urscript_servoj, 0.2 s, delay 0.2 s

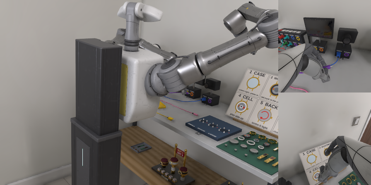R joints 120 73 -90 106 -102 72 -62, 645 -177 396, 41 41 -81, 71 -70 0, 22, tips 15 24 122, 17 77 124, 7 47 80, -11 44 71. L joints 80 65 -85 122 -142 67 -44, 612 157 81, 30 -45 -84, -83 -56 0, 0, tips 18 -40 122, 19 -60 123, 7 -49 68, -11 -47 61. Torso joints 638. Base. Camera -719 -1003 655, 60 73 -32, 78 -62 6
servoj([2.0875, 1.2734, -1.5762, 1.8447, -1.7773, 1.2619, -1.0812]) # right
rq_move(201) # right
set_thumb([0.015, 0.024, 0.122]) # right
set_index([0.017, 0.077, 0.124]) # right
set_middle([0.007, 0.047, 0.080]) # right
set_ring([-0.011, 0.044, 0.071]) # right
servoj([1.4029, 1.1282, -1.4774, 2.1230, -2.4721, 1.1645, -0.7686]) # left
rq_move(255) # left
set_thumb([0.018, -0.040, 0.122]) # left
set_index([0.019, -0.060, 0.123]) # left
set_middle([0.007, -0.049, 0.068]) # left
set_ring([-0.011, -0.047, 0.061]) # left
set_torso([0.638])
set_base([0.000, 0.000, 0.0000])

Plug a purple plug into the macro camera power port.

servoj([2.0877, 1.2744, -1.5758, 1.8454, -1.7767, 1.2617, -1.0813]) # right
rq_move(200) # right
set_thumb([0.015, 0.023, 0.122]) # right
set_middle([0.006, 0.047, 0.079]) # right
servoj([1.4301, 0.9268, -1.4376, 2.0169, -2.4103, 1.4951, -0.5775]) # left
set_thumb([0.023, -0.074, 0.101]) # left
set_index([0.027, -0.030, 0.099]) # left
set_base([0.000, 0.000, -0.0002])
